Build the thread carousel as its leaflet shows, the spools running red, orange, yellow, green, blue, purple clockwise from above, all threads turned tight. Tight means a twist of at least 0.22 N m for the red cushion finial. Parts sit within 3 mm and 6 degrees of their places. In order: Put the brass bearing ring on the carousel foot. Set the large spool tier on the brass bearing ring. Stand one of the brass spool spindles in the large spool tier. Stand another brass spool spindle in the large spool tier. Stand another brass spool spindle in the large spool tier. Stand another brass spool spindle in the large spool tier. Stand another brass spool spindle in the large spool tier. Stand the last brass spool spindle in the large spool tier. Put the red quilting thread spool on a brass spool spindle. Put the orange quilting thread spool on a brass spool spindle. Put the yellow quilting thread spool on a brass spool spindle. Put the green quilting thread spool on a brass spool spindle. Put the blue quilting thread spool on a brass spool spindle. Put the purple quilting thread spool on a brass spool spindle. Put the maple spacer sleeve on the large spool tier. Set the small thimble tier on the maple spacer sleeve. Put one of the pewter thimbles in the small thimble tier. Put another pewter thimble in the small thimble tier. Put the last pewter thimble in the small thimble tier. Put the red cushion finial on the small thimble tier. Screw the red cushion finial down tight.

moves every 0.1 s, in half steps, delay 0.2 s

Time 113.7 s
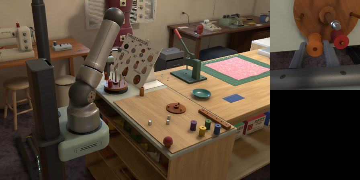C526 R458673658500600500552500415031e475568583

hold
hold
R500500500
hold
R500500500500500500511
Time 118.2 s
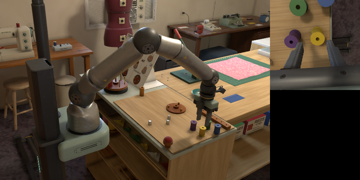C526 R582676533499600501552501415045e509570506

hold
hold
hold
R502518501
R502536501
R503536499
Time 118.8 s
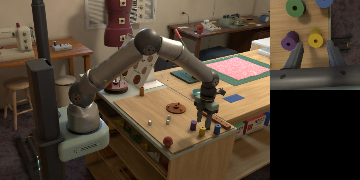C526 R583678532500600500552500415045e510571505

R501524498
R501516498
R500508500
R500502500
hold
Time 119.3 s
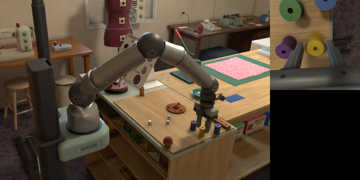C526 R583685532500600500552501415045e514575506

R500500500500500500460
R500500500500500500460
R500500500500500500466
hold
hold
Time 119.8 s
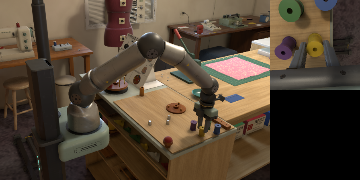C526 R583686532500600500552500415031e514575506

hold
R500474500
R498448503
R487426520e468464505
R474420538e462458513
R459430561e460456526
R449448579e462460535
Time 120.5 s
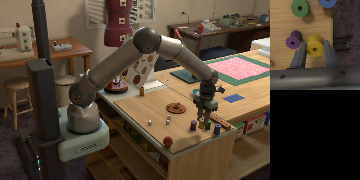C526 R581673535500600501552500415031e509570506

R443466587e467466538
R441476591e471472539
R440482592e475478541
R440486592e476482539
R438486591e479484539
